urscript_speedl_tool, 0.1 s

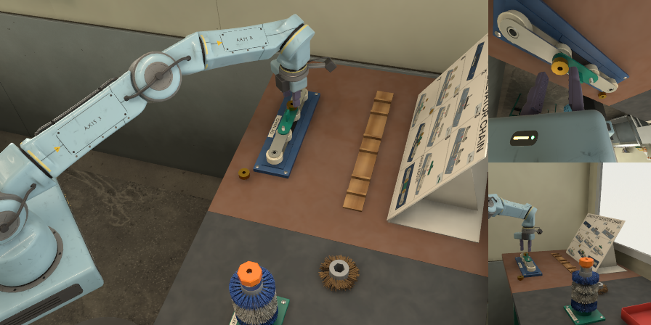R 29 969 1036, 0 100 0, 48 0 -88, 34. Base. Camera 1056, -8 75 66, 99 10 0

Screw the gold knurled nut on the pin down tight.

speedl(in_tool([0.021, -0.001, 0.043, -0.02, -0.01, -1.54]), a=5)
rq_move(133)
set_base([0.000, 0.000, 0.00])
